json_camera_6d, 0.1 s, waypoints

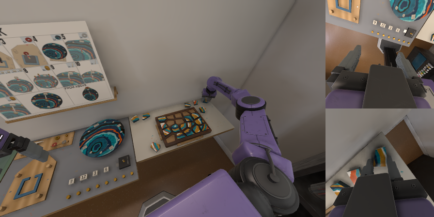R 354 -66 903, 4 51 86, 98 12 -12, 37. L -388 151 294, 0 69 73, 90 -31 30, 94. Base. Camera 629, 0 -69 -72
{"right": {"position": [0.354, -0.066, 0.903], "rotation": [0.169, -0.849, 0.500, 0.985, 0.123, -0.123], "gripper": 0.037}, "left": {"position": [-0.388, 0.151, 0.294], "rotation": [-0.431, -0.654, 0.622, 0.903, -0.312, 0.297], "gripper": 0.094}, "base": [0.000, 0.000, 0.000]}

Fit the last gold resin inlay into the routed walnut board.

{"right": {"position": [0.354, -0.080, 0.889], "rotation": [0.152, -0.851, 0.502, 0.988, 0.112, -0.110], "gripper": 0.028}, "left": {"position": [-0.388, 0.152, 0.293], "rotation": [-0.431, -0.655, 0.621, 0.903, -0.312, 0.297], "gripper": 0.094}, "base": [0.000, 0.000, 0.001]}
